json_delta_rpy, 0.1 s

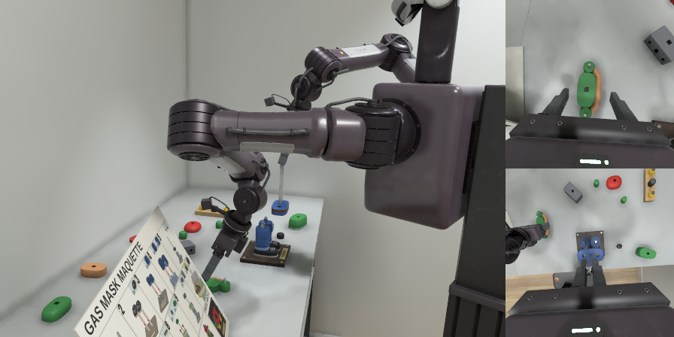R 448 -19 297, 22 13 -97, 51 -86 0, 9. L 451 248 57, 38 25 -89, 55 -84 0, 78. Base. Camera -264 904 536, 65 -73 -22, -74 -67 3

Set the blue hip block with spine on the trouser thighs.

{"right": {"position": {"x": 4.6, "y": 2.3, "z": -2.4}, "grip": 0.00}}
